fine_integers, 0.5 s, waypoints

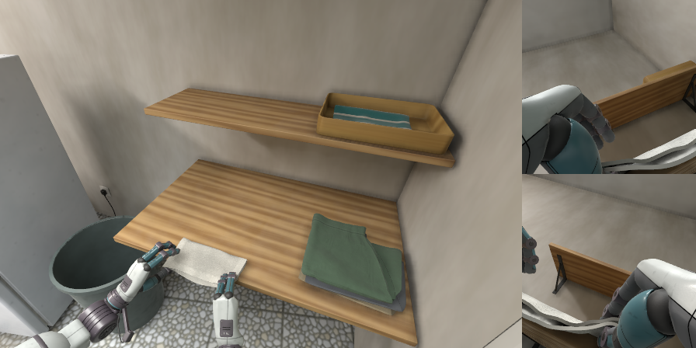R 582 -103 792, 91 34 -25, 23 8 97, 0, tips 21 47 154, 30 68 155, 6 67 156. L 587 98 806, 91 -36 -21, -19 10 -98, 43, tips 21 -26 153, 30 -90 154, 6 -90 154. Base. Camera 200 -332 1504, 78 26 -57, 33 -94 2
58174,-10316,79226,11695,16820,13092,26,2141,4667,15444,2963,6773,15547,607,6692,15553,58680,9752,80617,-11081,16700,-13349,4322,2107,-2603,15306,2991,-8972,15432,606,-8959,15416,0,0,0

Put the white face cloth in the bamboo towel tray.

58194,-10311,79176,11705,16828,13095,0,2352,7324,14463,2895,5124,14865,642,5700,15117,58543,9866,80042,-11216,16814,-13300,3026,2150,-3223,15279,2989,-8348,15433,582,-8377,15415,-1,4,2
